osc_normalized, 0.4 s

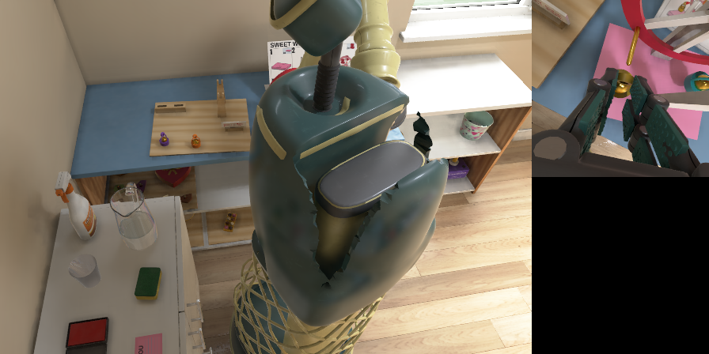R 548 -284 139, 49 -9 -87, -17 -99 1, 18. Base. Camera -452 505 1230, 53 -38 -76, -56 -83 3

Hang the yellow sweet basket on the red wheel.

[0.024, -0.002, -0.009, 0.000, 0.000, 0.000, 1.00, 0.000, 0.000, 0.000]
